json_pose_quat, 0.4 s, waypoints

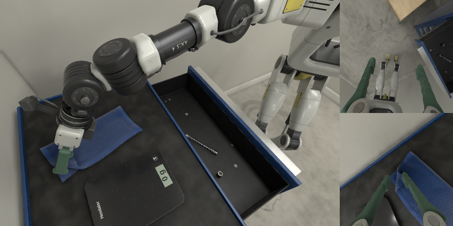R 736 -846 204, 38 -33 -87, -88 -40 -24, 35. L 515 -37 331, -8 0 -100, 0 -100 0, 124. Camera 837 -551 668, -59 -12 -80, -27 96 6
{"right": {"position": [0.736, -0.846, 0.204], "rotation": [0.028, 0.796, -0.546, 0.258], "gripper": 0.035}, "left": {"position": [0.515, -0.037, 0.331], "rotation": [0.000, 0.999, 0.000, -0.040], "gripper": 0.124}}

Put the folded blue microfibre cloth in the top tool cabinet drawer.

{"right": {"position": [0.729, -0.838, 0.252]}}
